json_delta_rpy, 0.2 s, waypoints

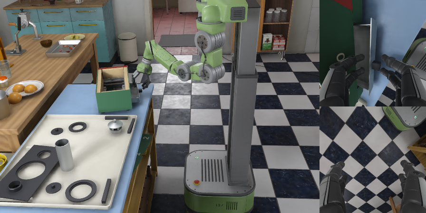R 65 -597 724, 0 0 -100, 69 72 0, 126, tips 18 -74 147, 18 74 147, -18 74 147, -18 -74 147. L 501 -84 847, 35 11 -93, -90 -24 -36, 38, tips 19 27 147, 18 -27 146, -18 -27 147, -18 27 147. Base. Camera 142 1792 1756, 11 -86 -49, -99 -10 -5

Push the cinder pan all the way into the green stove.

{"right": {"position": {"x": -0.3, "y": 0.4, "z": 0.6}, "rotation": {"roll": -0.3, "pitch": 0.1, "yaw": 0.6}, "index": {"index_x": 0.0, "index_y": -0.1, "index_z": 0.0}, "middle": {"middle_x": 0.0, "middle_y": -0.1, "middle_z": 0.0}, "ring": {"ring_x": 0.0, "ring_y": 0.1, "ring_z": 0.0}}, "left": {"position": {"x": -3.8, "y": -1.5, "z": 22.5}, "rotation": {"roll": 0.3, "pitch": -0.4, "yaw": -0.4}, "grip": 0.31, "thumb": {"thumb_x": 0.0, "thumb_y": 0.0, "thumb_z": 0.1}, "index": {"index_x": 0.0, "index_y": -0.1, "index_z": -0.2}, "middle": {"middle_x": 0.0, "middle_y": -0.2, "middle_z": -0.2}, "ring": {"ring_x": 0.0, "ring_y": 0.5, "ring_z": 0.0}}, "base": {"forward": 0.0, "left": 0.6, "turn_left": 0.0}}
